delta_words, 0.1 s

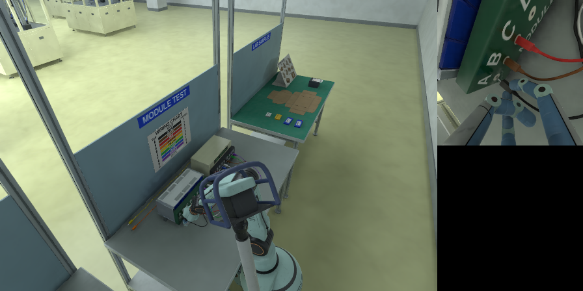R -216 1288 956, -43 87 25, 75 49 -44, 18, tips 0 28 101, 12 0 144, -11 0 143. Base. Camera 1350, -1 61 79, 100 1 0

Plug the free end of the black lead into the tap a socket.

R left 4 away 2 tipaway 0 close 15t500500500i483499492m517498491 B500500500
